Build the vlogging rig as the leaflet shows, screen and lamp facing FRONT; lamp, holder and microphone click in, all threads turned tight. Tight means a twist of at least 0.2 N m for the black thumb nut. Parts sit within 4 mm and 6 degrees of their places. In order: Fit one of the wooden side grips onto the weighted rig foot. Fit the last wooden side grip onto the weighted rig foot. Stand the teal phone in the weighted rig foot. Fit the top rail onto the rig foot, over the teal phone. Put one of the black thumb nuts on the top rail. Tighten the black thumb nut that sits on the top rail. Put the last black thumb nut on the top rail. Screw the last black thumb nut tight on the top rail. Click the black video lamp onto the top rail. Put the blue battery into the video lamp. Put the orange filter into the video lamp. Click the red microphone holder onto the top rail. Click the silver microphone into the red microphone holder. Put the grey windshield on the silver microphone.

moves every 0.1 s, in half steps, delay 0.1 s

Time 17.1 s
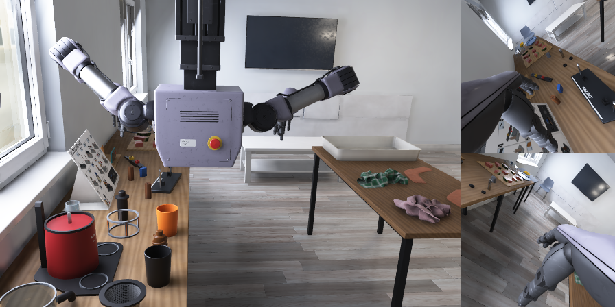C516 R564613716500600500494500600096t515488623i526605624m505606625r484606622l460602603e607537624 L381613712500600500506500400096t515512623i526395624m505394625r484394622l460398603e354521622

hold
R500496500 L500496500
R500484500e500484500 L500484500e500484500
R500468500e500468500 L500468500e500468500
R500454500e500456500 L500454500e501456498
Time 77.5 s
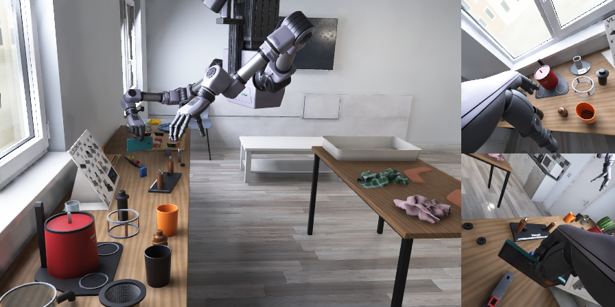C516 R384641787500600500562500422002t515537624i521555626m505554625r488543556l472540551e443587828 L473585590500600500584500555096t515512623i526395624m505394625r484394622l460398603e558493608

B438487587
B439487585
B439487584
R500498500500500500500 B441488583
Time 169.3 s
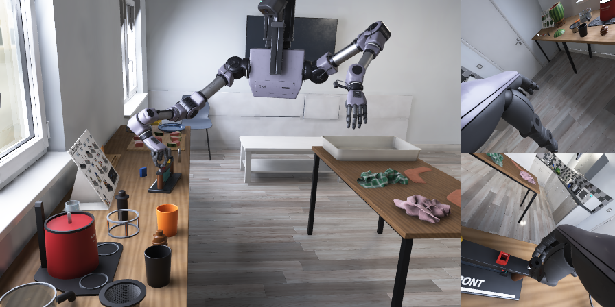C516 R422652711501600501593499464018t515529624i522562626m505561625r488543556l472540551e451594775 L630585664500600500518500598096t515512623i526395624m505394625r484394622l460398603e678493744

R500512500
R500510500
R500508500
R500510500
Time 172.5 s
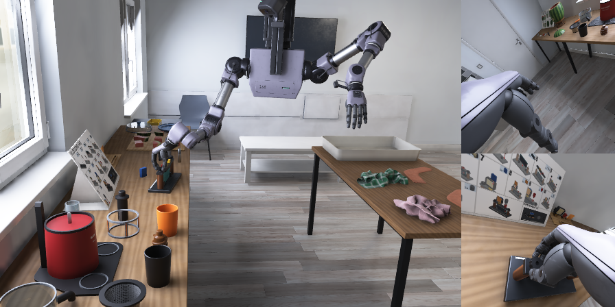C516 R422656711499600500429499570018t513528624i522561625m505561625r488543556l472540551e481609761 L630585664500600500518500598096t515512623i526395624m505394625r484394622l460398603e678493744

R501500503504572500500
R501500503503526499500t506518495
hold
hold
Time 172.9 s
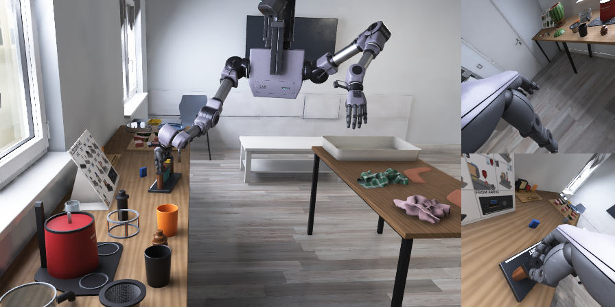C516 R422656711499600502464498593018t514528624i522561625m505561625r488543556l472540551e478601753 L630585664500600500518500598096t515512623i526395624m505394625r484394622l460398603e678493744

R500500500498498499500t503513497i499492498m500497499
R500498500495496497500t500504499i500498499m500499499
R500498500496494498500t499500500i500500499m500501500
R499498497498484499500t499499500i500500499
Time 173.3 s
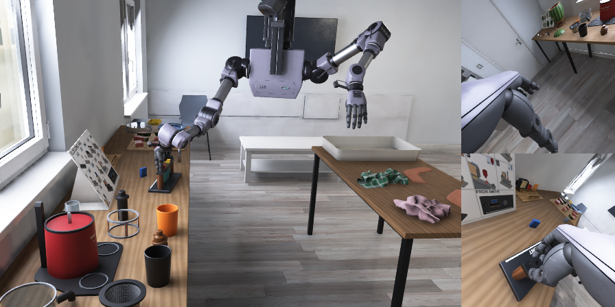C516 R422656711500600500463500593019t514527624i522562625m505561625r488543556l472540551e478602754 L630585664500600500518500598096t515512623i526395624m505394625r484394622l460398603e678493744

R499494497500448500500t500499500i500501500m500501500
R501492498500408500500m500501500
R502494501500390500500t500497499i500502500m500503499
R502498501500382500500t500496500i501506500m500507499r500499503l500499503
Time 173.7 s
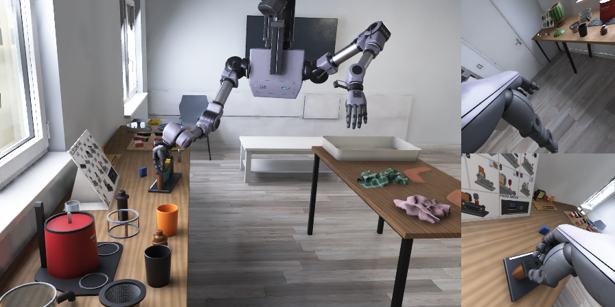C516 R422655711501600500433501574023t514526624i522564625m505564625r488543556l472540551e480610763 L630585664500600500518500598096t515512623i526395624m505394625r484394622l460398603e678493744

R499500502500382500500t501498500r500498506l500499504
R502500501500384500500m500504500r500497507l500499505
R500500500498384499500m500501501r500498506l500499505
R500500500498382499500r500499504
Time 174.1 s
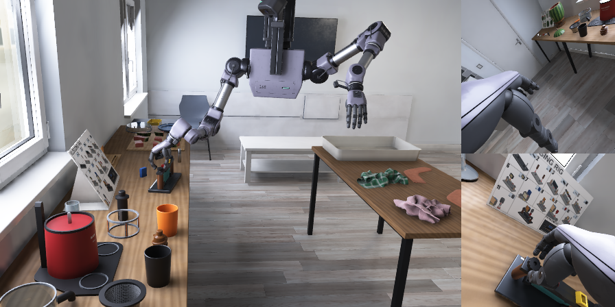C516 R422655711500600501401500487032t515523624i523570625m505570625r489541562l473539556e476620792 L630585664500600500518500598096t515512623i526395624m505394625r484394622l460398603e678493744

R499500502498384499500l500499503
R500500500498382499500m500499500r500500502
R499500502499382497500r500500501
R497500501499384497500
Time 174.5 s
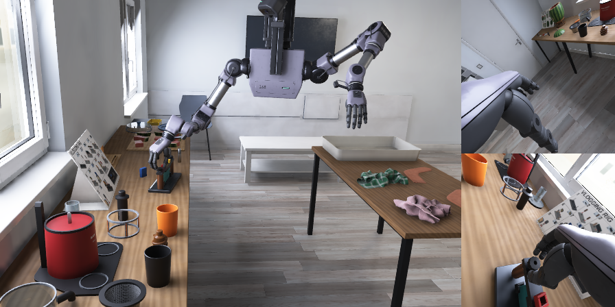C516 R422655711499600501444501417032t515523624i523570625m505570625r489540566l473537559e460611810 L630585664500600500518500598096t515512623i526395624m505394625r484394622l460398603e678493744

R497498501499388497500
R497500501499396497500
R496498498499396497500
R496498500500394496500
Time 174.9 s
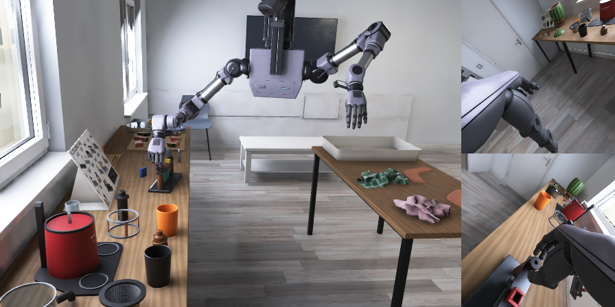C516 R423655711498600502512502401032t515523624i523570625m505570625r489540566l473537560e449602809 L630585664500600500518500598096t515512623i526395624m505394625r484394622l460398603e678493744

R496496498500390496500
R498498499502388496500
R501498498501398498500
R504502497502414496500
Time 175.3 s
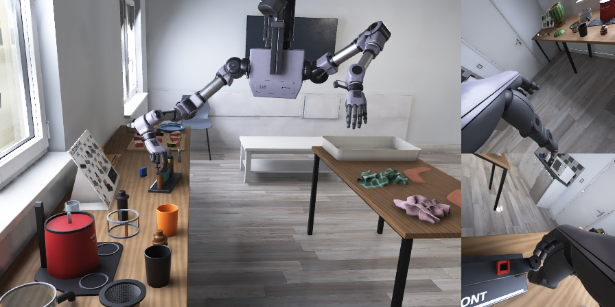C516 R421655711498600500584502445032t515523624i523570625m505570625r489540566l473537560e450597781 L630585664500600500518500598096t515512623i526395624m505394625r484394622l460398603e678493744

R503504499504426497500
R503502499503438499500
R504500500503462499500
hold
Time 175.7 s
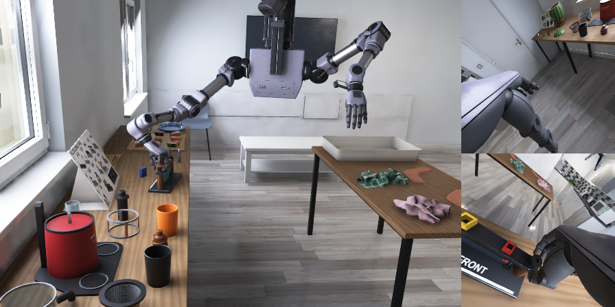C516 R421656711499600498600501492032t515523624i523570625m505570625r489540566l473537560e455587760 L630585664500600500518500598096t515512623i526395624m505394625r484394622l460398603e678493744

R504498502503498499500
hold
hold
hold
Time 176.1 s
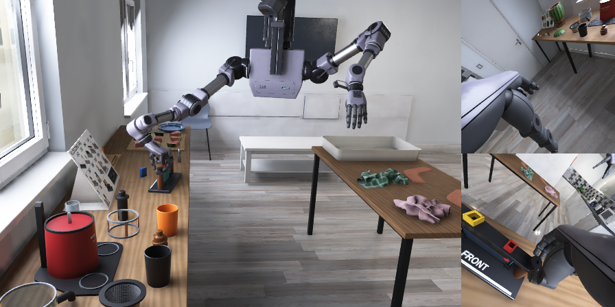C516 R422656711499600499600501495032t515523624i523570625m505570625r489540566l473537560e455587760 L630585664500600500518500598096t515512623i526395624m505394625r484394622l460398603e678493744

hold
hold
R502500501
hold
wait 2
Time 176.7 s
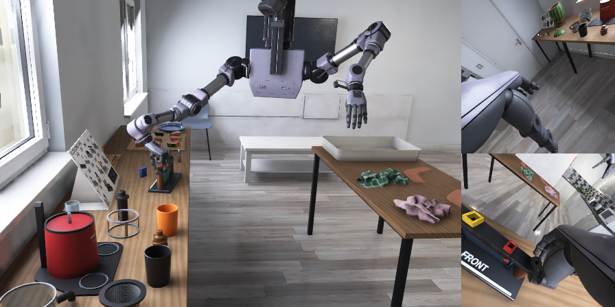C516 R422656711499600500600501495032t515523624i523570625m505570625r489540566l473537560e455588760 L630585664500600500518500598096t515512623i526395624m505394625r484394622l460398603e678493744

R500500500500502500500t500502500i500499500m500498500
R500500500500504500500t500505500i500496500m500495500
R500500500500506500500m500495500
R500500500500514500500t500504500i500496500m500495500
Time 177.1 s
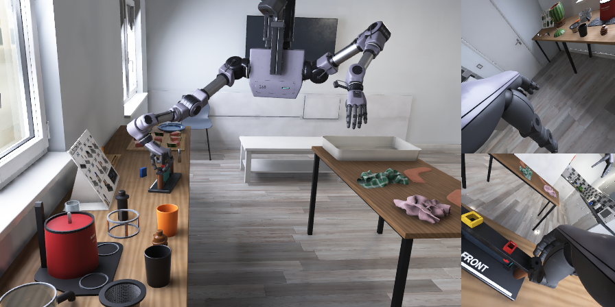C516 R422656711499600500600501492024t515527624i522567625m505566625r489540566l473537560e455589761 L630585664500600500518500598096t515512623i526395624m505394625r484394622l460398603e678493744

R498502499500542500500t500504500i500496500m500495500
R497502501500572500500i500496500m500495500
R498500504500592500500t500501500i500499500m500499500
R501500503498606499500t501505499i500497499m500497498r500500499l500500499
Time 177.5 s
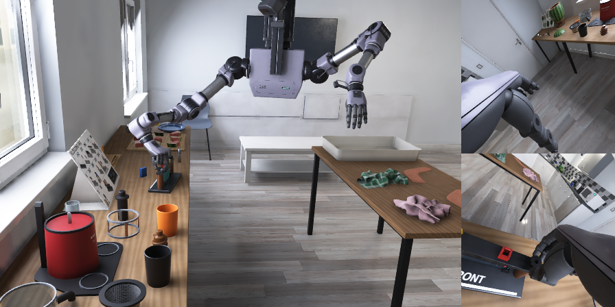C516 R422656711498600501587502450021t514529624i522566626m505564626r489540566l473537560e451597780 L631585664500600500518500598096t515512623i526395624m505394625r484394622l460398603e678493744

R501500503498614499500t502510497i500494498m500494497r500500497l500500497
R502500501498612499500t502511497m500493497
R502500501496608498500t502511497i499492498m500492497r500500497
R503500499496606500500r500500497l500500498
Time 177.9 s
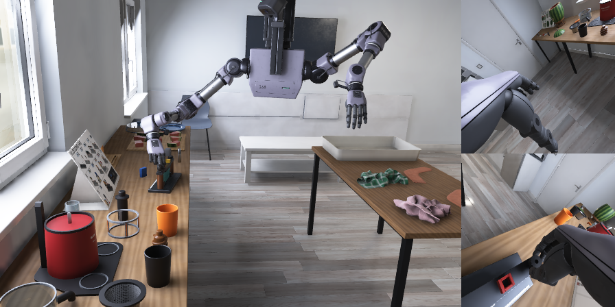C516 R422656711500600502525502403019t515530624i522565625m505563625r489540563l473537557e449601806 L630585664500600500518500598096t515512623i526395624m505394625r484394622l460398603e678493744

R503500499497610501500t502511497l500500498
R503500499499610502500r500500497l500500498
R503500499499616502500r500501497l500500498
R501500498499620502500
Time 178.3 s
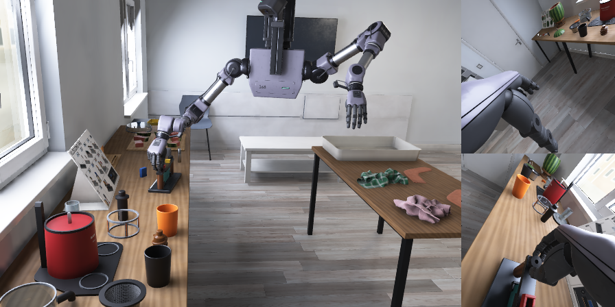C516 R422656711501600502458502409018t514530624i522565625m505563625r489540560l473537555e456608811 L630585664500600500518500598096t515512623i526395624m505394625r484394622l460398603e678493744

R501500498499622502500r500501498l500501498
R499498497501622503500
R499498497501620503500t502512497r500501498l500501498
R499498497502618501500
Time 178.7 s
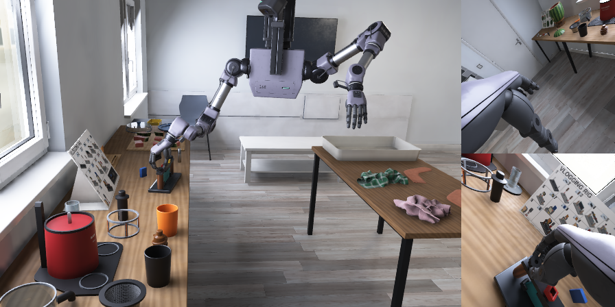C516 R422656711502600500404502473018t515530624i522564625m505562625r488541557l473538553e474619797 L631585664500600500518500598096t515512623i526395624m505394625r484394622l460398603e678493744

R499498497502618501500
R499498497504618502500i500495499r500501499l500501499
R499498497504618502500
R499498497502616501500
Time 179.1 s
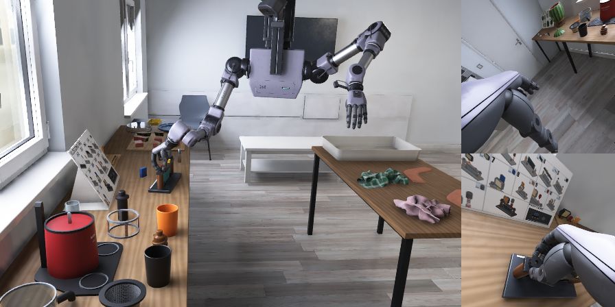C516 R422656711501600499422502563018t514529624i522564625m505562625r488543556l472539551e481613768 L631585664500600500518500598096t515512623i526395624m505394625r484394622l460398603e678493744

R498498499502610501500
R498498499503570499500
R498498499503530499500t504513496l500501500
R499498502
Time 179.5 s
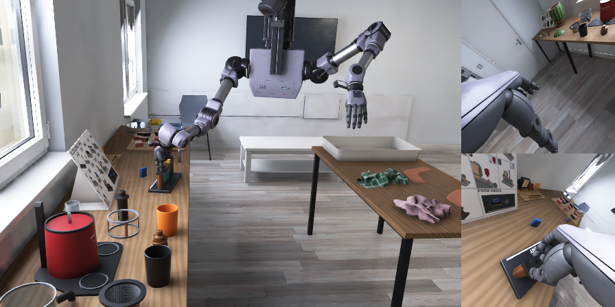C516 R422656711501600499463501593019t514529624i522564625m505562625r488543555l472540551e478602755 L631585664500600500518500598096t515512623i526395624m505394625r484394622l460398603e678493744

hold
hold
R498498499502498501500t502510498i500495499m500496499
R498498499500496500500t501503499i500498499m500499499
